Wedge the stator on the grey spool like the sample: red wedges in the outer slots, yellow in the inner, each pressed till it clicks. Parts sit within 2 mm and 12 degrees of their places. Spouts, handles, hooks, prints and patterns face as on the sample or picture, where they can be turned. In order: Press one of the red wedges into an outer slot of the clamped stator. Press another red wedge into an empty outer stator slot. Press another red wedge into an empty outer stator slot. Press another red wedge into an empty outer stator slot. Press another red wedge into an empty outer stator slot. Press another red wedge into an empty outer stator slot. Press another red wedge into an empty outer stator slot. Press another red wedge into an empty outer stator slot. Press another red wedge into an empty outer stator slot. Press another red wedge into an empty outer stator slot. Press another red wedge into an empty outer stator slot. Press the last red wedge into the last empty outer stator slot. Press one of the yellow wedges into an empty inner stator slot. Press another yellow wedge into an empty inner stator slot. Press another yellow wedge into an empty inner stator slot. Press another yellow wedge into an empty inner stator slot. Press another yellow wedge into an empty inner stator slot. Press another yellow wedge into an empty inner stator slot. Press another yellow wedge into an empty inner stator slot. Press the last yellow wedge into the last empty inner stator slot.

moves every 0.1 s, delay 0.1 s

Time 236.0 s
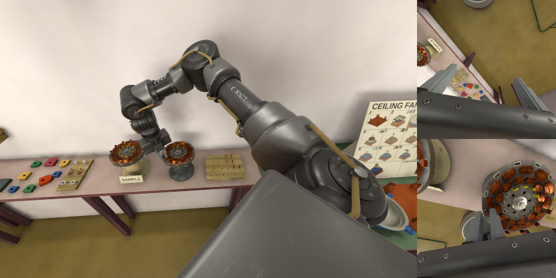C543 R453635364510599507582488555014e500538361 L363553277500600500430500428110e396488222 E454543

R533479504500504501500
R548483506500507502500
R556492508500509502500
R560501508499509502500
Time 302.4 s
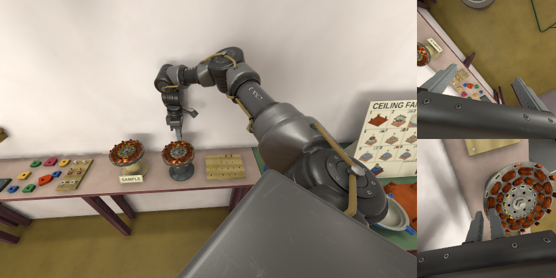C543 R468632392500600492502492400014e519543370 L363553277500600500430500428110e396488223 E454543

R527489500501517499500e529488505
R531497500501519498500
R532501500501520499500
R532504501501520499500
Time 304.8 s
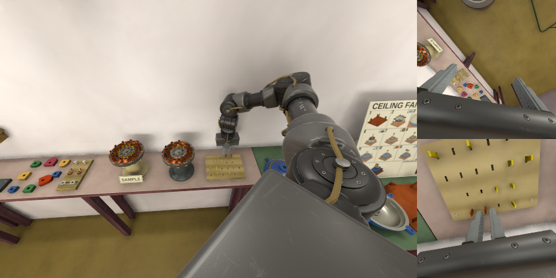C543 R525664393500600500400500494014e571562369 L363553277500600500430500428110e396488222 E454543

R501506499500500500500
R500502500
hold
hold
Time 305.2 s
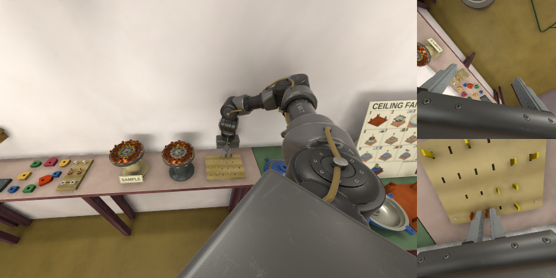C543 R525666393500600500400500494014e570563369 L363553277500600500430500428110e396488222 E454543

R500500500500500500486
hold
hold
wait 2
R499498500
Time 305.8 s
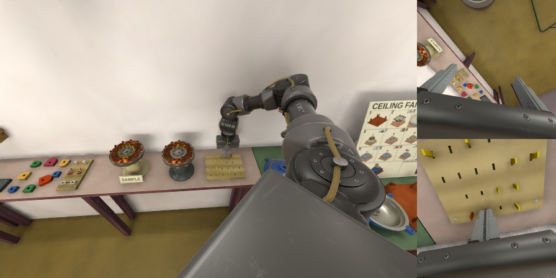C543 R525666393500600500400500494002e570563369 L363553277500600500430500428110e396488222 E454543

R499496499
R499493499
R499491499
R499489499
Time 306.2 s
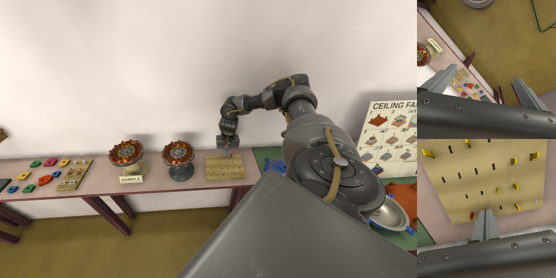C543 R525666392500600500400500494002e570563368 L363553277500600499430500428110e396488221 E454543

R499488499
R499487499
R499486499
hold
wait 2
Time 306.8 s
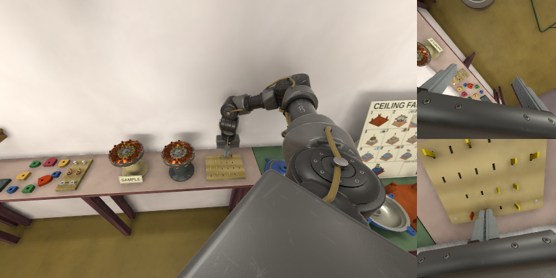C543 R525666392500600499400500494002e571562368 L363553277500600499430500428110e396488221 E454543

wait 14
R498486499
hold
hold
hold
hold
hold
hold
hold
hold
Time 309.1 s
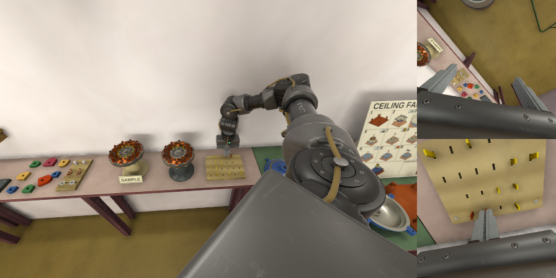C543 R525665392500600499400500494002e571562368 L363553277500600499430500428110e396488221 E454543

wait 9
R499486498
hold
hold
hold
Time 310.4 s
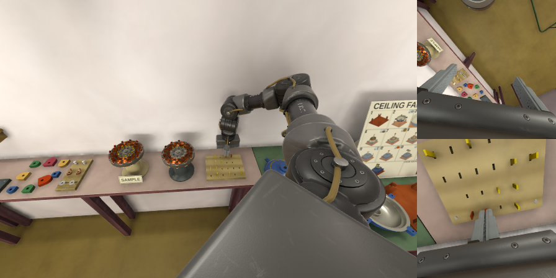C543 R525665392500600499400500494002e571562368 L363553277500600499430499428110e396488221 E454543

hold
hold
hold
hold
hold
R499486498
hold
hold
hold
hold
hold
hold
hold
hold
R499486498
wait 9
R499486498
hold
hold
hold
hold
hold
hold
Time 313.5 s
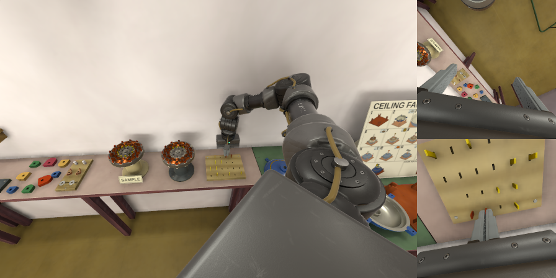C543 R525665392500600499400500494002e571562368 L363553277500600499430499428110e396488221 E454543

hold
hold
hold
hold
R499486498
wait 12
R499486498
hold
hold
hold
hold
hold
hold
hold
hold
hold
R499487497
hold
hold
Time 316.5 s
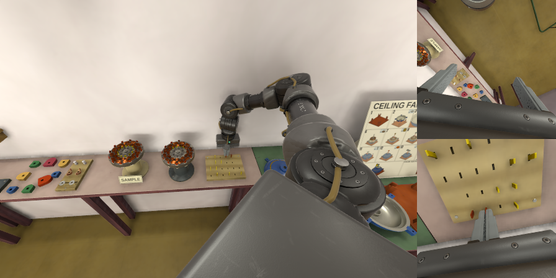C543 R525664392500600500400500494002e571562367 L363553277500600499430499428110e396488221 E454543

hold
hold
hold
hold
hold
hold
hold
R499487497
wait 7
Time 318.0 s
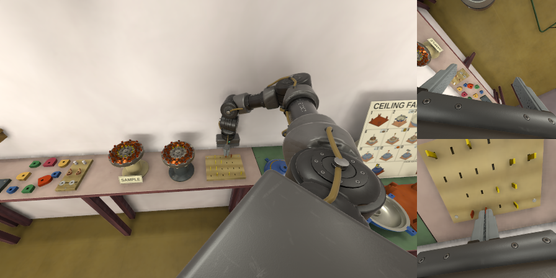C543 R525663392500600500400500494002e571561368 L363553277500600499430500428110e396488221 E454543

hold
hold
hold
hold
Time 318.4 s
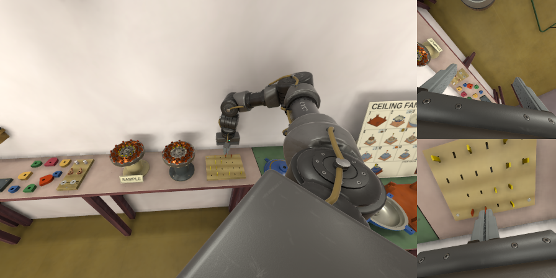C543 R525661393500600500400500494002e572561369 L363553277500600500430500428110e396488222 E454543

hold
R500498498
hold
hold
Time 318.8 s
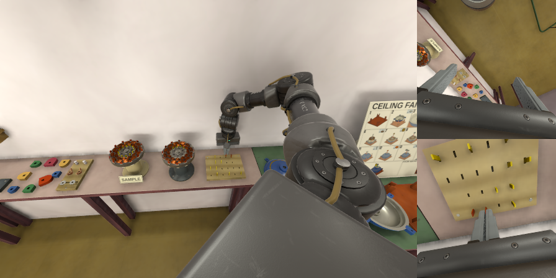C543 R525661393500600500400500494002e572561369 L363553277500600500430500428110e396488223 E454543

hold
hold
hold
hold
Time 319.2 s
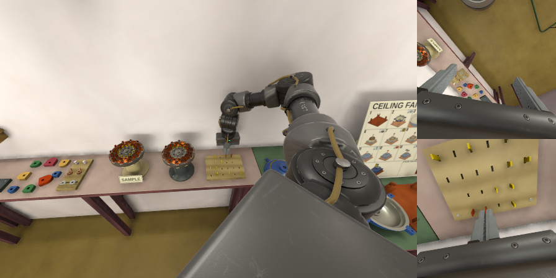C543 R525661392500600500400500494002e572561369 L363553277500600500430500428110e396488222 E454543

hold
hold
R500496500
R500492500
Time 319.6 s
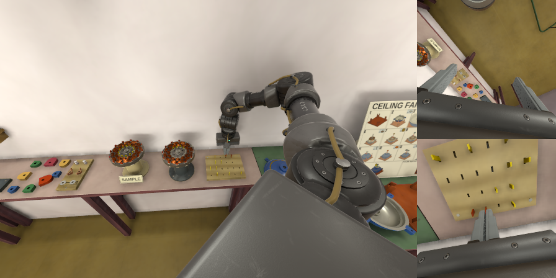C543 R525661392500600500400500494002e572561369 L363553277500600500430500428110e396488222 E454543

R499482500
R496474499500498500500
R491465499500493500500e499484501 Le500501500
R485461499500488500500e495481502
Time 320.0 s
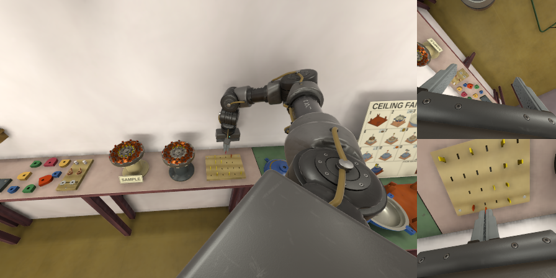C543 R523649392499600500401499488002e573557369 L363553277500600500430500428110e396488222 E454543

R480460499500484499500
R475463498499482499500e481481505
R470466498499481500500e476474505
R468468498500481500500e471472505
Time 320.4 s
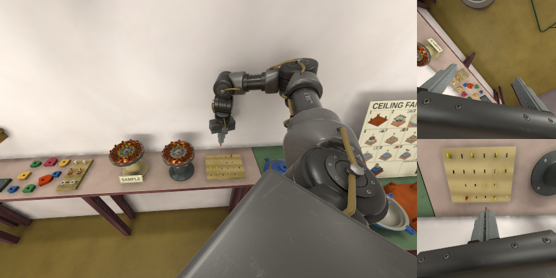C543 R512634392500600500407500464002e567548370 L363552277500600500430500428110e396488223 E454543

R465471498500481500500e469474504
R463474498500481500500e465475503
R461479498500481500500e462476501
R459481498500481500500
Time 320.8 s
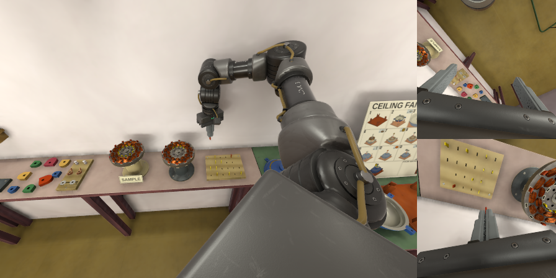C543 R500626391500600500418500443002e554538371 L363553277500600500430500428110e396488223 E454543

R457486498500481500500
R457492497500481500500
R458501497500481500500
R462509498500481501500
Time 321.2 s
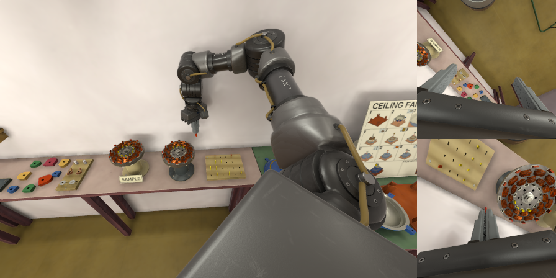C543 R483622390500600500436500423002e537534371 L363552277500600500430500428110e396488223 E454543

R473516499501482501500
R484519499501484500500
R494516499500489500500
R498509500500494500500
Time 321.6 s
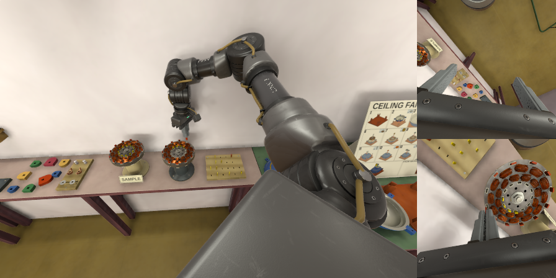C543 R475629390500600500454500411002e528537371 L363552277500600500430500428110e396488223 E454543

R501504500
R500501500500499500500
hold
hold
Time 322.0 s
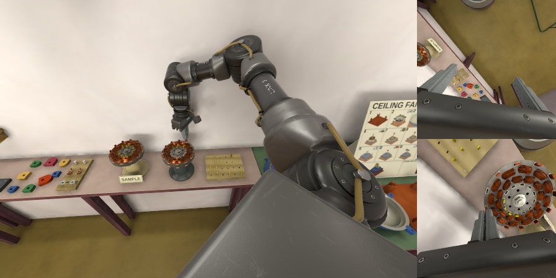C543 R474630390500600500456500410002e528538371 L363552277500600500430500428110e396488223 E454543

hold
R501500499500500500504
R500502499
R500503499
R500505499499500501500
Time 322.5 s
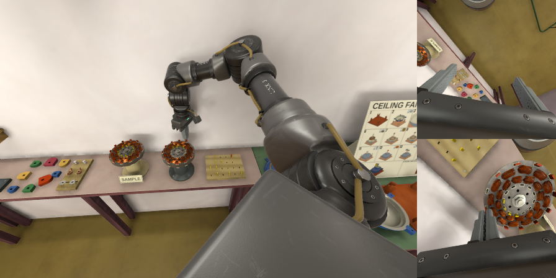C543 R474631390500600500456500410002e528538371 L363552277500600500430500428110e396488223 E454543

R500506500497500502500
R500506500497500502500
R500506500497500502500
R500506500497500501500
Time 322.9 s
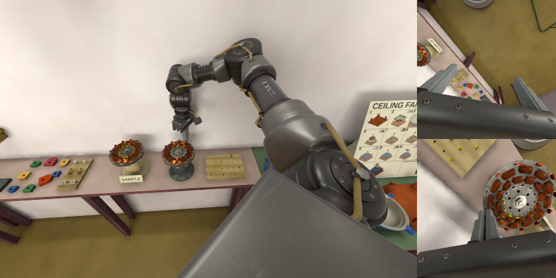C543 R474633390498600497456496410002e529540371 L363552277500600500430500428110e396488223 E454543

R500506499497500501500
R500506499498500501500
R500506499498500501500
R500506499498500501500
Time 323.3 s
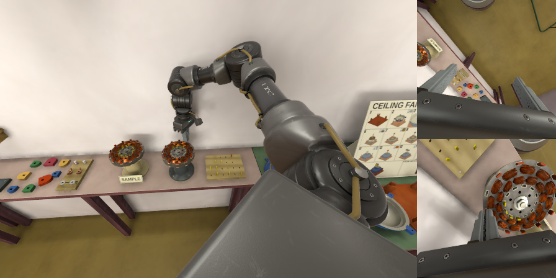C543 R475635390497600493456493411002e529542372 L363552277500600500430500428110e396488223 E454543

R500506499498500501500
R500506499498500501500
R500507499497500501500
R500508499
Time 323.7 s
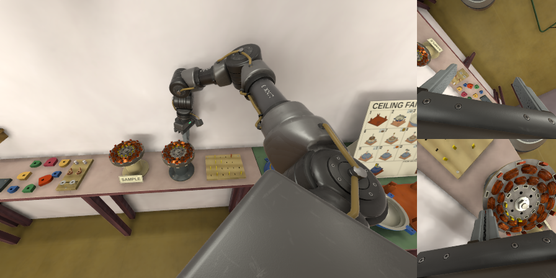C543 R474637390495599491456490411002e529544372 L363552277500600500430500428110e396488223 E454543

R500507500
R500504499
R500501499499500500500
R500498499
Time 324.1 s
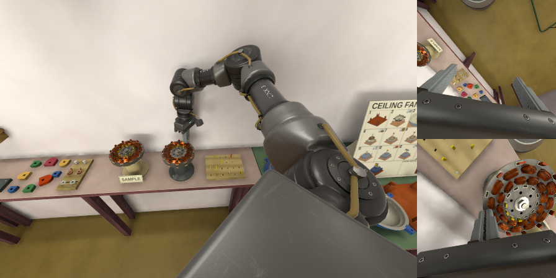C543 R474637390495599490456489411002e529544372 L363552277500600500430500428110e396488223 E454543

R500497499
hold
hold
R500499499500500500500
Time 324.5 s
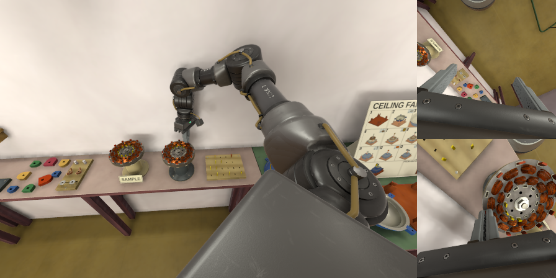C543 R475637390495599490456488411002e530544372 L363552277500600500430500428110e396488222 E454543

hold
hold
hold
R500500500500500500500
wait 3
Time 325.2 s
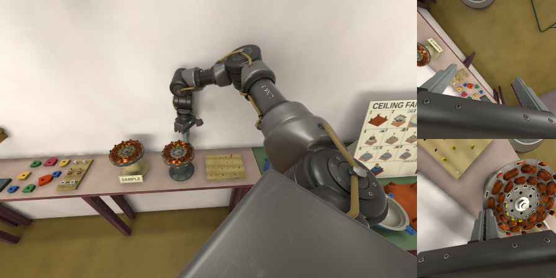C543 R474637390495599490456489411002e529544372 L363552277500600500430500428110e396488223 E454543

R500500500500500500512
hold
hold
hold
